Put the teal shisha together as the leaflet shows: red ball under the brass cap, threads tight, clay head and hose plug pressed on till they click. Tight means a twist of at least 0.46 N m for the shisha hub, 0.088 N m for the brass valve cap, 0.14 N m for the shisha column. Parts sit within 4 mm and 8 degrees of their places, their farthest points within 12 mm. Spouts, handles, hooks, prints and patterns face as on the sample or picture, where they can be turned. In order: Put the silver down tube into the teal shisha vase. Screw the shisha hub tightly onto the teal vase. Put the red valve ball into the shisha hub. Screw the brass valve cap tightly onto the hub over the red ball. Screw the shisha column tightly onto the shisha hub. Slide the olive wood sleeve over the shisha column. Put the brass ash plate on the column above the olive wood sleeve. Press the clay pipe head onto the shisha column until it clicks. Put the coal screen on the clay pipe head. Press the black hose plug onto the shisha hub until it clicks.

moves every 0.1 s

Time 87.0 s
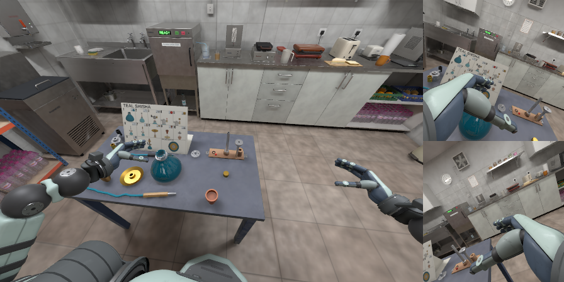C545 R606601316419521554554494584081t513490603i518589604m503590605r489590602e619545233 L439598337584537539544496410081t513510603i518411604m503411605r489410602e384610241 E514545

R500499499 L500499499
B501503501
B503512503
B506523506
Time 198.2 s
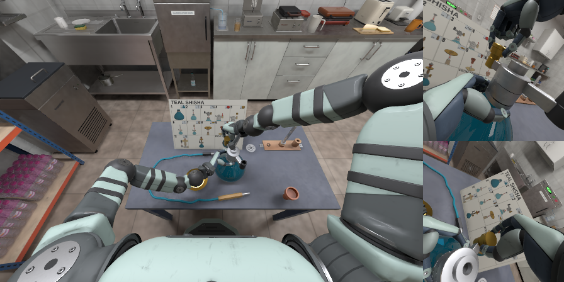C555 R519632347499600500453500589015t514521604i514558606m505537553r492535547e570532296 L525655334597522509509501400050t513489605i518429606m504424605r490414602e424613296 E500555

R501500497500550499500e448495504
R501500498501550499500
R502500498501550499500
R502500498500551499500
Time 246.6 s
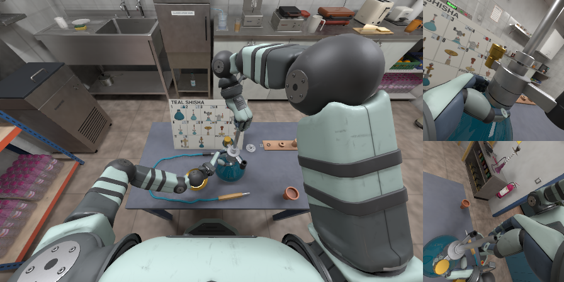C555 R526596334500600501555501416006t513526605i513553605m505536562r492534556e537527292 L525655334597522509510501400050t514489604i518430606m504424605r490415602e424613296 E500555

R501500498500522500500t500505499i500497499
R501500499500535500500t501512497i501491497m500500498r500500498
R501500500500545500500t502518494i502486494m500500497
R501500499500549500500i502485494r500500497
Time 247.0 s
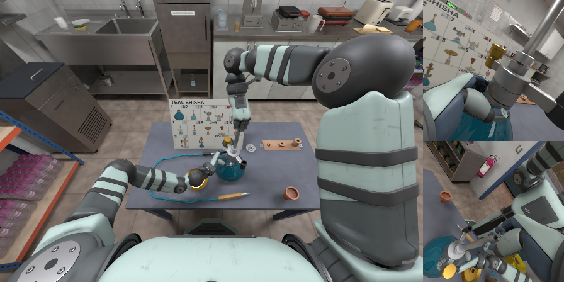C555 R526596334501600501508501400003t512528604i513551605m505536560r492534554e550527295 L525655334597522509509501400050t514490604i518430606m504424605r490415602e424613297 E500555

R500499498500550500500t503516494i503484494m500500497
R500499499500551501500r500500498
R501499499500550501500m500500497r500500498
R500499498500551500500r500500498
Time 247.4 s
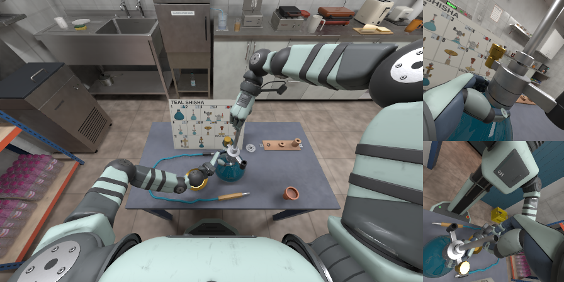C555 R526596334500600500437500423003t512528604i514551605m505537557r492534551e570526292 L525655334597522509509501400050t514490604i518430606m504424605r490415602e424613296 E500555

R500499498500550500500
R500499499501550500500m500500498r500500498
R500499499501550500500e533496475
R500499499500551500500
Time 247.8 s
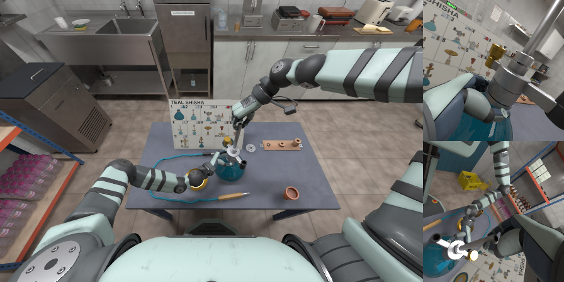C555 R525596334500600500401500488003t511528604i514551605m505537555r492534549e586523281 L525655334597522509509501400050t514489604i518430606m504424605r490415602e424613297 E500555

R500499499500551500500t504516495m500501498r500501498
R500499499500551500500
R500499499500551500500
R501500499500550500500
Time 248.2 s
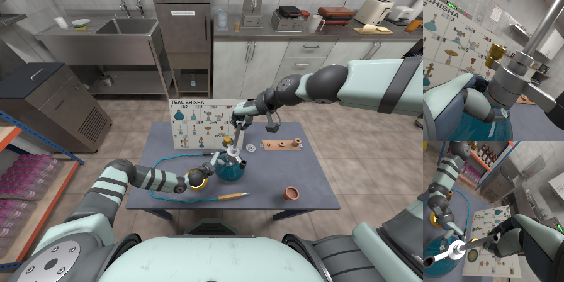C555 R525596334499600500420500560003t512529604i514552605m505538553r492535547e590519272 L525655335597523510510501400050t514489604i518430606m504424605r490415602e424613297 E500555

R501500499501551500500i501484494r500501499
R501500499500551499500
R501500499500551499500e444479499
R501500499500551499500
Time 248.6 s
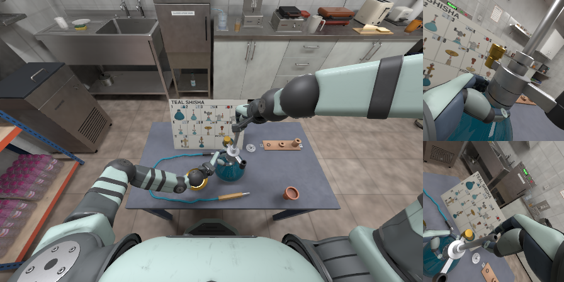C555 R525596334499600500484500599003t515529604i513552605m505538553r492536546e573509268 L525655335597522510510501400050t514489604i518429606m504424605r490415602e424613297 E500555

R502500499500551500500
R502500499500551500500
R503500499500551500500
R503500500500552500500
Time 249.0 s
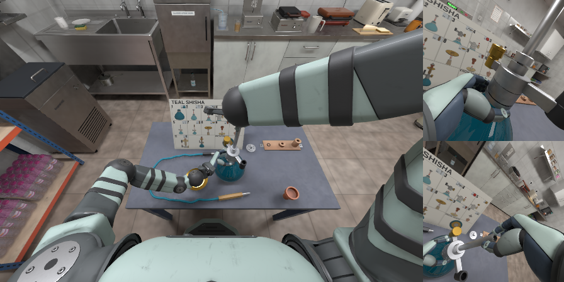C555 R525596334499600501556500583003t515528605i513551605m505537553r492536546e547508270 L525654335597522510510501400050t514489604i518430606m504424605r490415602e425613297 E500555

R503500500500550500500
R502500499500541500500t500517493
R502500499500529500500
R503500499500516500500
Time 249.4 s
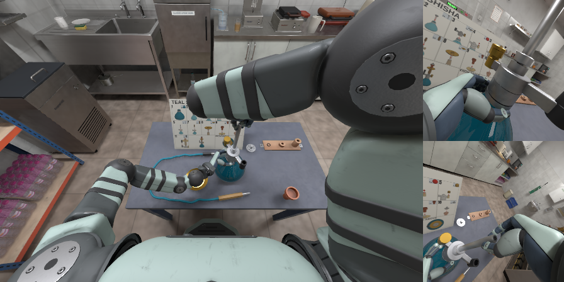C555 R525596334499600501593500536004t514527605i513550605m505537553r492536546e533514275 L525654335597522510510501400050t514490604i518430606m504424605r490415602e425613297 E500555

hold
hold
Rt500514496i502489496
Rt500505499i501496499
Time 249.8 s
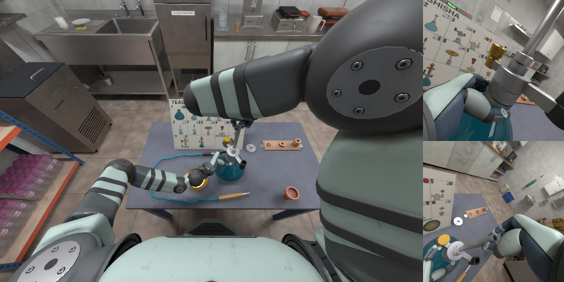C555 R525596334499600502595500531004t514527604i513550605m505537553r492536546e531515276 L525654335597522510510501400050t514490604i518430606m504424605r490415602e425613297 E500555

Rt500499500i500501500
hold
Ri500501500
Rt500500499i500501500
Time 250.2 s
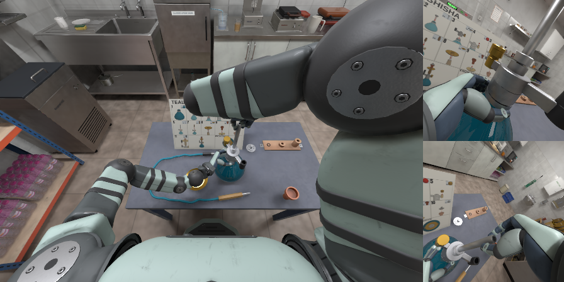C555 R525596334500600502595500531008t514524605i513551605m505537553r492536546e531515276 L525654335597522510510501400050t513489604i518430606m504424605r490415602e425613297 E500555

Rt499498499i499503500
Rt499494499i499507500m500499502r500499503
Rt498491500i499510500m500500504r500499504
Rt499494500m500498505r500500505
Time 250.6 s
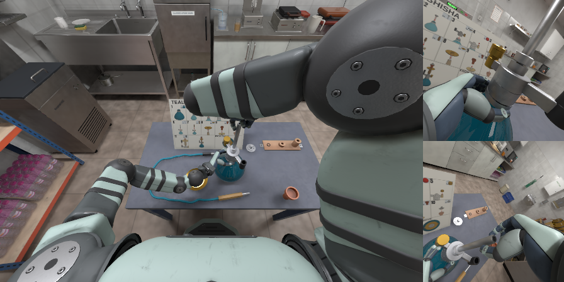C555 R525596334499600501595500531016t513519604i512557605m505537555r492535549e531515276 L525654335597523510510501400050t513489604i518430606m504424605r490415602e424613297 E500555

Rt499498500m500499506r500499505
Rm500500505r500499504
Rm500501504r500499503
hold
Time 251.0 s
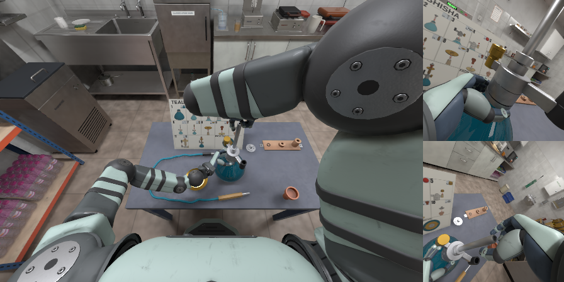C555 R525597334499600501595500531020t512516604i512562605m505536561r492534554e531515276 L525654335597522510510501400050t514489604i518430606m504424605r490415602e424613297 E500555

R501499499500498500500r500500501
R501499499500490500500
R502499499500479500500
R502500498500465500500
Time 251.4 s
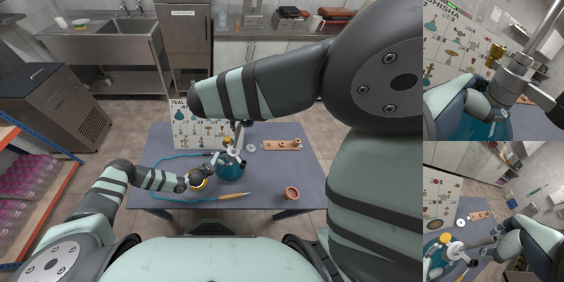C555 R525596334500600501589500546020t512516604i512562605m505537562r492534555e534513274 L525654335597522510510501400050t514490604i518430606m504424605r490415602e425613297 E500555

R502500498500454500500
R501499498500450500500e547487490
R501500499500450500500
R501500499500450501500
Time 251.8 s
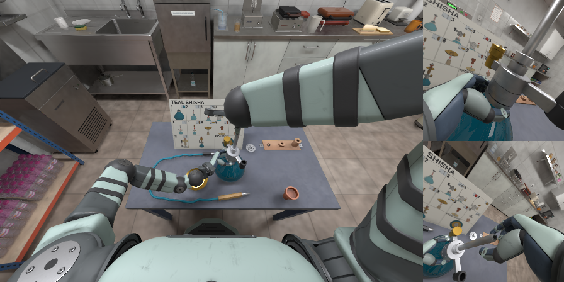C555 R525597334499600501536500593020t512516604i512562605m505537562r492534555e553507269 L525655335597523510510501400050t513489604i518429606m504424605r490415602e424613297 E500555

R500500499500449500500
R500499499500449500500
R501500499500449500500
R501500500500449500500
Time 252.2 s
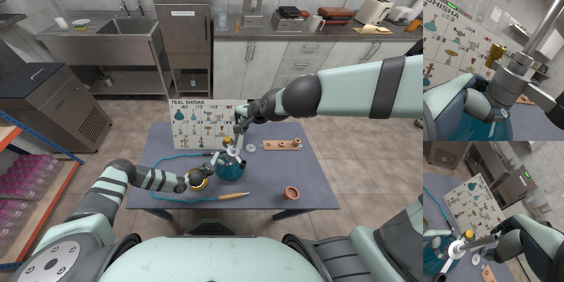C555 R525596334499600500462500593020t512516604i512562605m505537562r492534555e579512269 L525655335597523510510501400050t513489604i518429606m504424605r490415602e424613297 E500555

R500500500500449500500
R500499499500449500500
R500499499501449500500
R499499499501448500500
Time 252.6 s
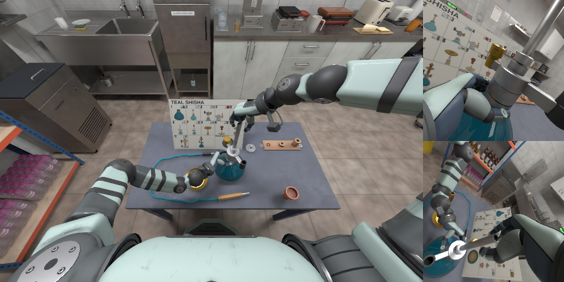C555 R525596334499600500409499541020t512516604i512562605m505537562r492534555e590521274 L525655335597523510510501400050t513489604i518429606m504424605r490415602e424613297 E500555

R499500499501448499500
R499500499500449499500
R500499499500449500500
R500499499500449500500
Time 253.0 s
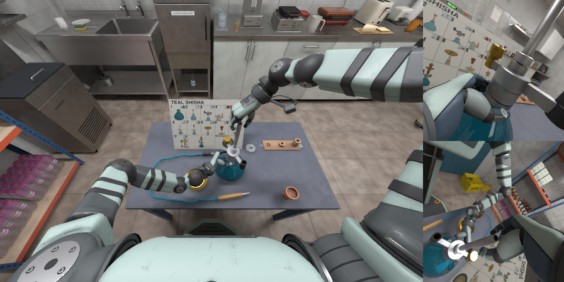C555 R526596334500600501406500465020t512516604i512562605m505537562r492534555e581524285 L525654335597523510510501400050t513490604i518429606m504424605r490415602e424613297 E500555

R500500498500449500500
R499500498500449499500
R500500498500450499500
R500499498500450500500
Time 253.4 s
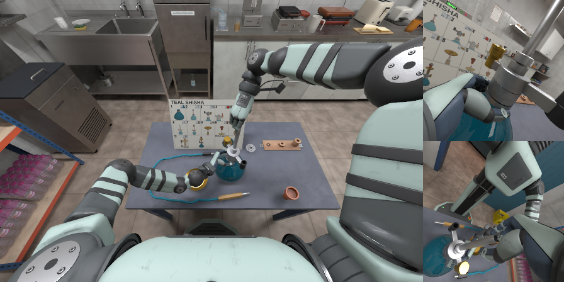C555 R526597334500600501458501409020t512516604i512562605m505537562r492534555e563527294 L525654334597522510510501400050t513490604i518429606m504424605r490415602e424613296 E500555

R500499498500450500500
R500500498500449499500e453502501
R500500498500451499500
R500499498500461500500
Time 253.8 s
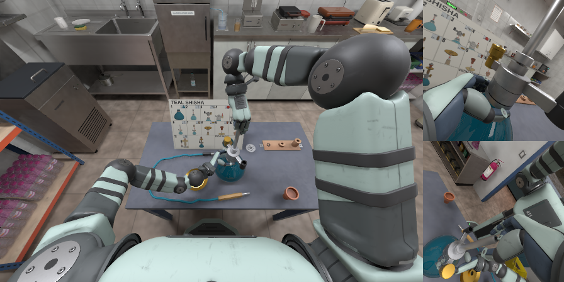C555 R526597334500600501532501405020t512516604i512562605m505537562r492534555e544527294 L525655334597522509510501400050t513489604i518429606m504424606r490415602e424613296 E500555

R500499499500472500500
R501499499500485500500
R501500498500495500500
Lt498473494i499516498m500509499r500506501
